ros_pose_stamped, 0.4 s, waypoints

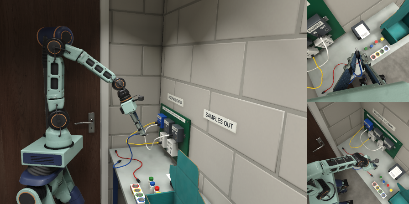R 461 63 299, 46 0 -89, 2 -100 1, 15. Base. Camera 588 -1190 700, -5 98 -19, 100 6 4
pose: {position: {x: 0.4607, y: 0.0627, z: 0.2991}, orientation: {x: 0.972, y: 0.012, z: 0.235, w: 0.001}}
gripper: {position: 0.0150}
base: {forward: 0.0000, left: 0.0000, turn_left: 0.000}

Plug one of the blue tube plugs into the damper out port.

pose: {position: {x: 0.5438, y: 0.1575, z: 0.2764}, orientation: {x: 0.964, y: 0.118, z: 0.237, w: -0.028}}
gripper: {position: 0.0000}
base: {forward: 0.0001, left: 0.0001, turn_left: 0.000}
